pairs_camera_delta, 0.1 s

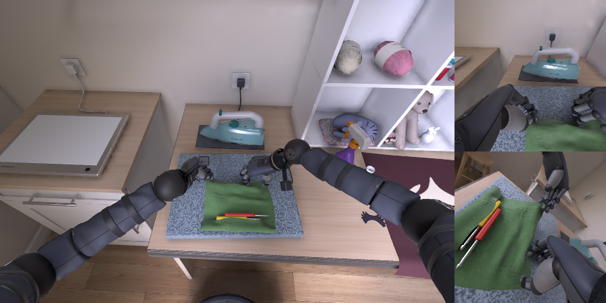R 106 113 778, 7 60 80, -97 -15 19, 42, tips 16 22 124, 21 77 125, 4 79 125, -13 79 122, -27 80 109. L -61 82 732, 54 41 74, 34 70 -63, 0, tips 16 -41 125, 22 -52 126, 4 -48 125, -13 -47 122, -28 -49 109. Base. Head 0 50. Camera 1448, 0 -64 -77

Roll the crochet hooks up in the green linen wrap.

R: position x=-1 y=-1 z=-3 rotation rx=-1.0 ry=+6.0 rz=+0.2 grip=+13 thumb thumb_x=-1 thumb_y=-10 thumb_z=+0 index index_x=+0 index_y=+4 index_z=+0 middle middle_x=+0 middle_y=+1 middle_z=+0 ring ring_x=+0 ring_y=+3 ring_z=+0 little little_x=+0 little_y=+3 little_z=+0 | L: position x=+0 y=+1 z=+5 rotation rx=-0.5 ry=-0.4 rz=+1.0 thumb thumb_x=+1 thumb_y=-16 thumb_z=-6 index index_x=-2 index_y=+10 index_z=-4 middle middle_x=+1 middle_y=+4 middle_z=-2 little little_x=+0 little_y=+0 little_z=+0 | base forward=+0 left=+0 turn_left=+0.0 | head pan=+0.0 tilt=-0.1
